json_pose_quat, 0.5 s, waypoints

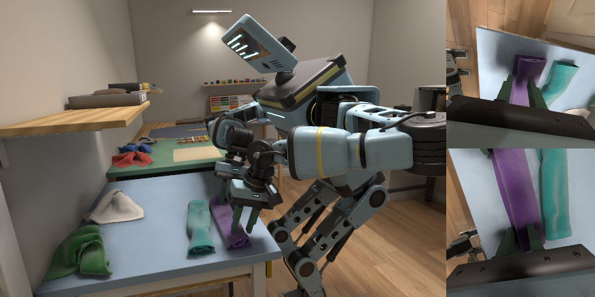R 427 212 791, 28 22 -94, 96 0 28, 28. L 421 365 793, 28 -10 -95, 96 0 28, 30. Base. Camera 566 949 1162, -17 -95 -25, -98 19 -5
{"right": {"position": [0.427, 0.212, 0.791], "rotation": [0.022, 0.684, 0.707, 0.178], "gripper": 0.028}, "left": {"position": [0.421, 0.365, 0.793], "rotation": [0.137, 0.704, 0.694, 0.064], "gripper": 0.030}, "base": [0.000, 0.000, 0.000]}

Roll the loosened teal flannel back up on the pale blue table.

{"right": {"position": [0.427, 0.211, 0.810], "rotation": [-0.033, 0.696, 0.706, 0.124], "gripper": 0.030}, "left": {"position": [0.421, 0.365, 0.811], "rotation": [0.085, 0.707, 0.702, 0.011]}, "base": [0.000, 0.000, 0.001]}
